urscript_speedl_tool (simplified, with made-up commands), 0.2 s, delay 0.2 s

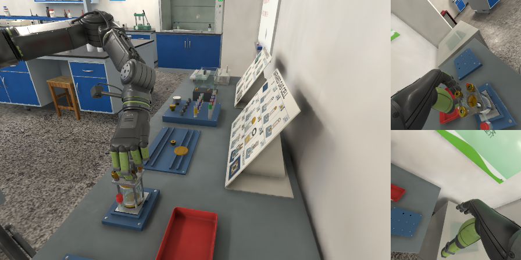R -298 43 42, 0 100 0, 90 0 -44, 96, tips 15 -12 123, 21 106 124, 4 106 125, -13 107 122, -28 104 102. L -141 331 404, 9 99 -9, 11 8 99, 10, tips 15 -34 123, 23 -60 125, 6 -60 125, -10 -41 57, -22 -41 52. Base. Camera 467, 1 48 88, 100 -1 0

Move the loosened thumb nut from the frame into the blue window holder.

right: speedl(in_tool([0.000, 0.000, 0.000, 0.00, 0.00, 0.00]), a=5)
right: rq_move(0)
right: set_thumb([0.000, 0.000, 0.000])
right: set_index([0.000, 0.000, 0.000])
right: set_middle([0.000, 0.000, 0.000])
right: set_ring([0.000, 0.000, 0.000])
right: set_little([0.000, 0.000, 0.000])
left: speedl(in_tool([0.008, 0.002, 0.000, -0.10, -0.06, -0.90]), a=5)
left: rq_move(255)
left: set_thumb([-0.008, 0.023, 0.014])
left: set_index([0.003, -0.010, 0.009])
left: set_middle([-0.001, -0.017, 0.009])
left: set_ring([0.000, 0.000, 0.000])
left: set_little([-0.002, 0.001, -0.005])
set_base([0.000, 0.000, 0.00])
